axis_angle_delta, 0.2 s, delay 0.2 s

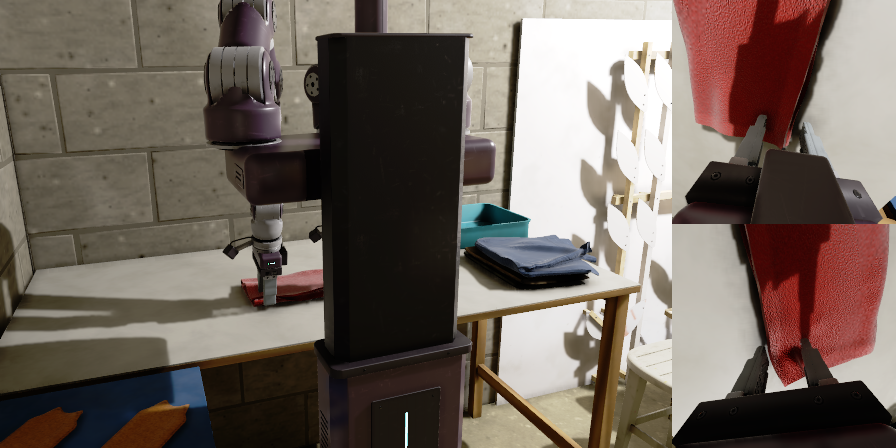R 313 -95 831, 19 0 -98, 98 -1 19, 46. L 316 110 831, 18 0 -98, -98 0 -18, 49. Base. Camera -912 366 1342, 91 -32 -27, -34 -94 -2

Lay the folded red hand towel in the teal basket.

right position: 0.0 0.0 -0.3; rotation: -0.50 -0.87 0.03 0.6
left position: 0.1 0.0 -0.3
base: 0.0 0.0 0.0
